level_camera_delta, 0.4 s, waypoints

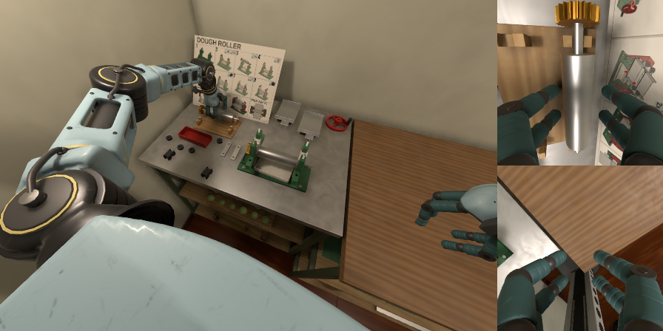R 384 344 81, 0 100 0, 52 0 -86, 32, tips 19 -24 131, 19 24 131, -19 24 131, -19 -25 131. L -141 510 647, 10 97 23, 36 -25 90, 51, tips 19 34 131, 19 -33 131, -19 -33 131, -19 33 131. Base. Head 29 56. Camera 558, 0 83 56, 100 0 0

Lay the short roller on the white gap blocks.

R500500500500500500499t500499500i500500500m500501500r500499499 L499513499500500500499t500499501i500499500r500501500 B500500500 E500500
